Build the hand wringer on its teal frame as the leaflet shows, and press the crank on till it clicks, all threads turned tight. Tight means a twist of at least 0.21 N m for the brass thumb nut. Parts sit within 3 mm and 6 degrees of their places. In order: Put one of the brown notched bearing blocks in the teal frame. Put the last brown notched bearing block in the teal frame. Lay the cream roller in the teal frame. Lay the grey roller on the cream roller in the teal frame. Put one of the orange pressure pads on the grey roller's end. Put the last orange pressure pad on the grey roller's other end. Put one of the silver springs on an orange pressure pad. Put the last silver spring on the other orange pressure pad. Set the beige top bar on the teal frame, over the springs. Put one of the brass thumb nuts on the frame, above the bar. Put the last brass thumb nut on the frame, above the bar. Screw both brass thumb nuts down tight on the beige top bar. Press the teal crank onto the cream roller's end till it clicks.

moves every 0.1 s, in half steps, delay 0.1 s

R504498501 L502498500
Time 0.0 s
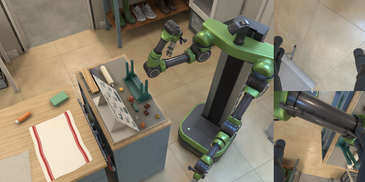C553 R560836595500600500435500424126t500425646i512574647m488574647e521860571 L588989409469588463557548567126t500575645i512426647m488426647e651922483

L502496500
R502492500e501496496 L502490500e497490497
R502484500e501488496 L502482500e498480498
R502472500e501478496 L502474500e498470498
R504464501e501468496 L502464502e498460498
R504456501e501460496 L502456502e498452498
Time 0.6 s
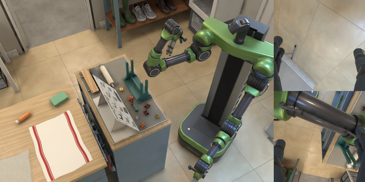C553 R560833594500600500435500424126t500425646i512574647m488574647e521858571 L588986409469588463557548567126t500575645i512426647m488426647e651920483

R504448501e501452496 L502446502e498446498
R503440503e501444496 L502438500e498444498
R503434503e501438496 L502434500e498444498
R504438501e501442496 L502438500e498444498
R502442500e501448496 L502442500e498444498
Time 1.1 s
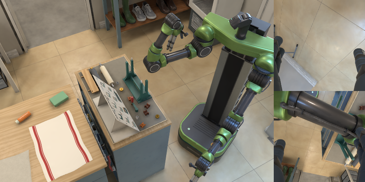C553 R560822595500600500435500424126t500425646i512574647m488574647e521847571 L587974409469588463557548567126t500575645i512426647m488426647e651910483

R502446500e503452497 L502446500e498444498
R502446500e501450496 L502446500e498444498
R504446501e501450496 L502444500e498444498
R504446501e501452496 L502446500e498444498
R504448501e503452497 L502448500e498444498
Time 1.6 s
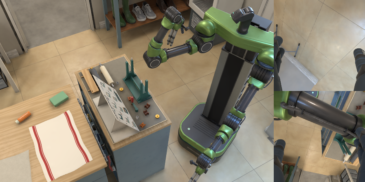C553 R560810595500600500435500424126t500425646i512574647m488574647e520836571 L587963409469588463557548567126t500575645i512426647m488426647e651899483

R504450501e503454497 L502450500e498444498
R504446501e501452496 L502446500e498444498
R504446501e501450496 L502444500e498444498
R504446501e501450496 L502444500e498444498
R504448501e501452496 L503446503e498444498
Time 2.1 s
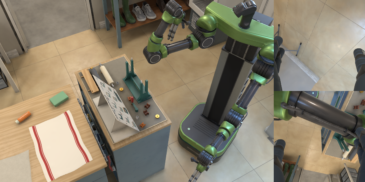C553 R560800594500600500435500424126t500425646i512574647m488574647e520825571 L587952409469588463557548567126t500575645i512426647m488426647e651889483

R502448500e503452497 L503448503e498442498
R502444500e501450496 L502444502e498440498
R502444502e501450496 L502444500e497440497
R503446503e501450496 L502444500e497442495
R504448501e501452496 L502446500e497442495
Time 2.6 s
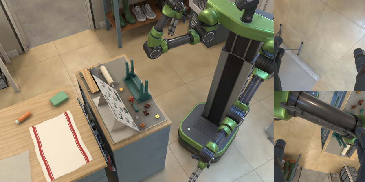C553 R560789595500600500435500424126t500425646i512574647m488574647e521814571 L587941409469588463557548567126t500575645i512426647m488426647e651878484

R504446501e501450494 L502444500e497442497
R504446501e503450495 L502446500e497442497
R504446501e503452497 L502448500e497442497
R504446501e501450496 L504446501e498444498
R504444501e501450496 L504444501e498444498
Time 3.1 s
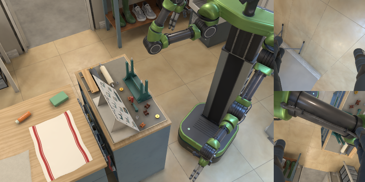C553 R560778595500600500435500424126t500425646i512574647m488574647e520803571 L587931409469588463557548567126t500575645i512426647m488426647e651867483

R504444501e501448496 L504444501e498444498
R504446501e501450496 L502446502e497442497
R504448501e503452497 L502446502e497442497
R504446501e503452497 L502446502e497442497
R503446503e503452497 L502446500e497442495
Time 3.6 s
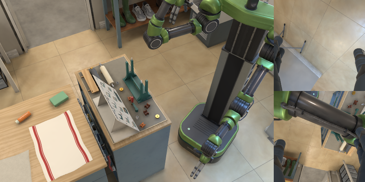C553 R560767594500600500435500424126t500425646i512574647m488574647e520792571 L587919409469588463557548567126t500575645i512426647m488426647e651856484

R503448503e503452497 L502448500e497442495
R504446501e501452496 L504446501e497442495
R504446501e503450495 L504444501e497442497
R504446501e503452495 L504446501e497442497
R504454501e503458495 L502452500e497442495
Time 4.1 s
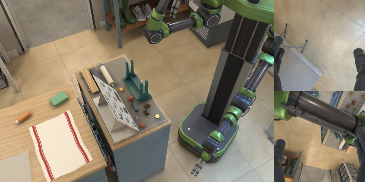C553 R560756595500600500435500424126t500425646i512574647m488574647e520781571 L587909409469588463557548567126t500575645i512426647m488426647e651845484

R504462501e503468497 L502462500e495444495
R504472501e503476497 L502470500e497456495
R502480500 L502480500e497470495
hold
hold
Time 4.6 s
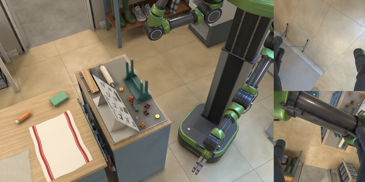C553 R560750595500600500435500424126t500425646i512574647m488574647e521774571 L587902409469588463557548567126t500575645i512426647m488426647e651836483

hold
L503496503
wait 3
R505498503
R507500504501500496500
R513500505504500491500
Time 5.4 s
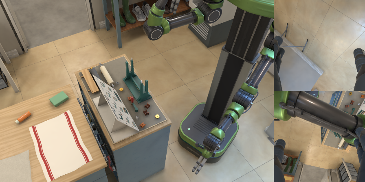C553 R560749595500600500435500424126t500425646i512574647m488574647e521773571 L587902409469588463557548567126t500575645i512426647m488426647e651835484

R518502504506500483500
R525502505507500475500
R529502506509500467500
R535500508511502459500 L502498500
R539496508512502452500
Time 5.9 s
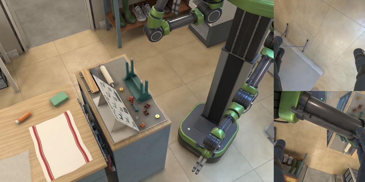C553 R564750595513599504436512424126t500425646i512574647m488574647e521778571 L587902409469588463557548567126t500575645i512426647m488426647e651835484

R543492507514502444500
R546484504516504436500
R545474499517506428500
R541462492517508422500
R532452486516510415500
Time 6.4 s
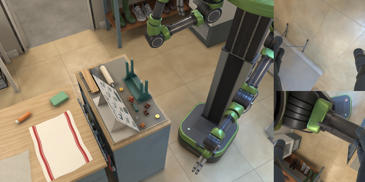C553 R573748597551585513446544428126t500425646i512574647m488574647e523792573 L587902409469588463557548567126t500575645i512426647m488426647e651835483

R521442478517512410500
R507434467517516403500
R487428454518520397500
R463426443519526394500
R437428431522530390500
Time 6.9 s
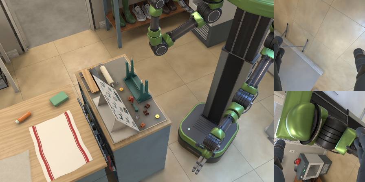C553 R577735591593535514480577439126t500425646i512574647m488574647e532814577 L587902409469588463557548567126t500575645i512426647m488426647e651835483

R407440421522536388500
R378458410525540385500
R350484400529544384500
R326516395533548384500
R308556395539552384500
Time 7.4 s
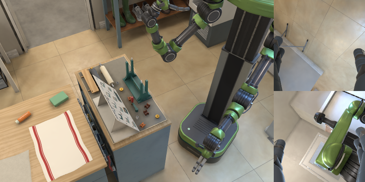C553 R557721574589456489533581451126t500425646i512574647m488574647e549837584 L587902409469588463557548567126t500575645i512426647m488426647e651835483

R297602397545554385500
R291646404550552382500
R306670411551544386500
R340662417549530394500
R386636412544512407500
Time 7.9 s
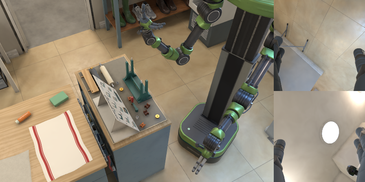C553 R513741552521418446573549452126t500425646i512574647m488574647e575854593 L587902409469588463557548567126t500575645i512426647m488426647e651835483

R426608398543496421500
R455596384546490430500
R470602371554488438500
R474620372565496444500
R470638381574504450500
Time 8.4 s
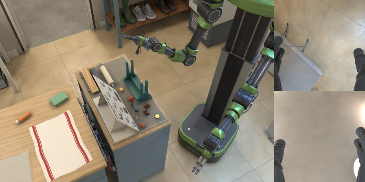C553 R494767530477442422591516462126t500425646i512574647m488574647e584857593 L587902409469588463557548567126t500575645i512426647m488426647e651835483

R468652401580512454500
R469658426579518456500
R474656449577522457500
R482648471574524461500
R490636492569524464500
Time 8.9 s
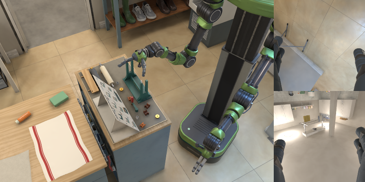C553 R487799509460499408591505460126t500425646i512574647m488574647e583855588 L587902409469588463557548567126t500575645i512426647m488426647e651835483

R499620506563524464500
R507606516556524467500
R513592523552524468500
R518576529545524471500
R522564529540522474500
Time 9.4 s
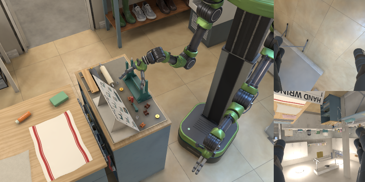C553 R486826510452548427585504447126t500425646i512574647m488574647e581854583 L587902409469588463557548567126t500575645i512426647m488426647e651835483

R525552528533520479500
R523542527529518482500
R522532523524514485500
R520524521519512486500
R517518516515510489500
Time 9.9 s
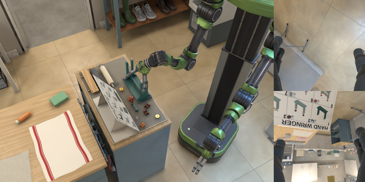C553 R490838516452571448577505436126t500425646i512574647m488574647e581853579 L587902409469588463557548567126t500575645i512426647m488426647e651835483

R514510511512508492500
R509506508
hold
hold
hold
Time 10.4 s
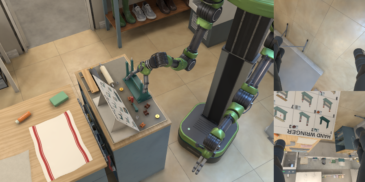C553 R492840518454577456574506433126t500425646i512574647m488574647e581852578 L587902409469588463557548567126t500575645i512426647m488426647e651835483

hold
hold
hold
R503496503
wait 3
R512520511508500491500t500503500i500497500m500497500
R524546520516500483500t500512500i500489500m500489500
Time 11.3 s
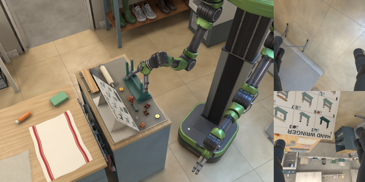C553 R493840519454577456574506433126t500425646i512574647m488574647e581852578 L587902409469588463557548567126t500575645i512426647m488426647e651835483

R538578533524500472500i500488500m500488500
R546598541532500466500t500511499i500489499m500489499
R551614548537500461500t500511499i500490499m500490499
R553620550539500459500t500511500i500489500m500489500
R555622551540500457500t500512500i500488500m500488500
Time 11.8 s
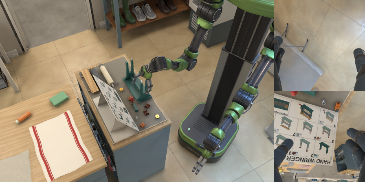C553 R501858526472592473575504434096t500443645i512556646m488556646e583854580 L587902409469588463557548567126t500575645i512426647m488426647e651835483

R553618548539500459500t500513500i500487500m500487500
R546604541535498462500t500512500i500488500m500488500
R538586533529498469500t500512500i500488500m500488500
R524554522519500479500t500512500i500488500m500488500
Rt500511500i500488500m500488500
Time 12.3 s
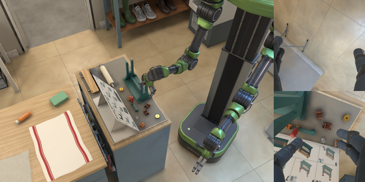C553 R511881535497600497576500435059t500461645i512538647m488538647e585855581 L587902409469588463557548567126t500575645i512426647m488426647e651835483

R505508505t500511498i500492499m500492499
Rt500502500i500498500m500498500
Rt500509498i500493499m500493499
Rt500521493i500482496m500482496
R502512498t500506499i500495499m500495499
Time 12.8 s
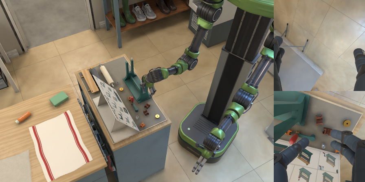C553 R511883536500600500576500435034t500475644i512526646m488526646e585855581 L587902409469588463557548567126t500575645i512426647m488426647e651835483

R504538493500498500500t500491502i500505501m500505501
R504574491t500486504
R506606493
R504626499t500497501i500503501m500503501
R503632507
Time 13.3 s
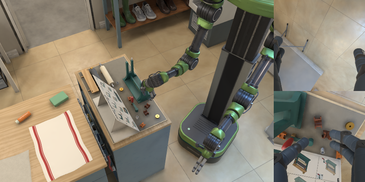C553 R512896535501600500576500435038t500472645i512527646m488527646e586855582 L587902409469588463557548567126t500575645i512426647m488426647e651835483

R502624511
R501608513
R502584509
R501562506
R502540502t500505500i500495500m500495500
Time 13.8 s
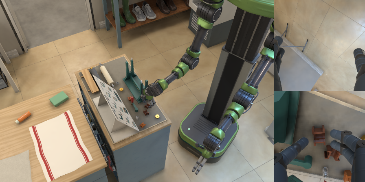C553 R512919536501600500576500435040t500471645i512528647m488528647e588856584 L587902409469588463557548567126t500575645i512426647m488426647e651835483

hold
Rt500505500i500495500m500495500
Rt500505500i500495500m500495500
Rt500505500i500495500m500495500
Rt500505500i500495500m500495500
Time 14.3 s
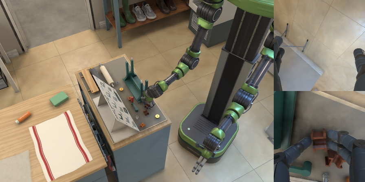C553 R512923536500600500576500435027t500478645i512521647m488521647e588856584 L587902409469588463557548567126t500575645i512426647m488426647e651835483

Rt500505500i500495500m500495500
Rt500505500i500495500m500495500
Rt500501499i500498499m500498499
R502500502t500504498i500496498m500496498
Rt500507497i500494498m500494498
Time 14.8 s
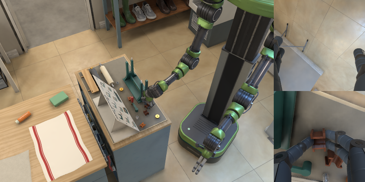C553 R512923536500600500576500435020t500481646i512518647m488518647e588856584 L587902409469588463557548567126t500575645i512426647m488426647e651835483

Rt500509497i500494498m500494498
R500490502500502500500i500494498
R498472502i500493498
R488446499502504500500t500506498i500494498
R472420498504506501500t500505499i500495499m500496499
R452400504506510499500
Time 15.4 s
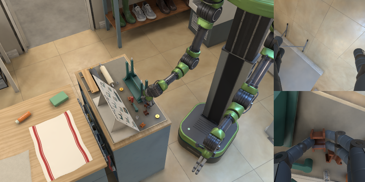C553 R511919536500600500576500435017t500483645i512517647m488517646e587856584 L587902409469588463557548567126t500575645i512426647m488426647e651835483

R432388512506514499500
R418384527504516499500t500505498
R413386545502518498500
R416394566502518498500
R422400586500518500500
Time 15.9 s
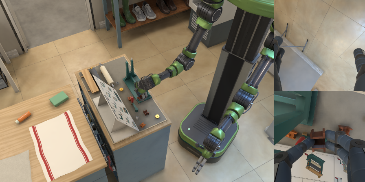C553 R497898539501600503569502428018t500482645i512517647m488517647e577851579 L587902409469588464557548567126t500575645i512426647m488426647e651835483

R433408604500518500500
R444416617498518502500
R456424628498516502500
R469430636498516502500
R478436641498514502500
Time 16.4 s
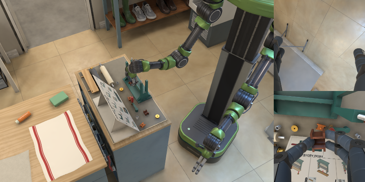C553 R483878563501600502559501419018t500482645i512517647m488517647e566848585 L587902409469588464557548567126t500575645i512426647m488426647e651835483

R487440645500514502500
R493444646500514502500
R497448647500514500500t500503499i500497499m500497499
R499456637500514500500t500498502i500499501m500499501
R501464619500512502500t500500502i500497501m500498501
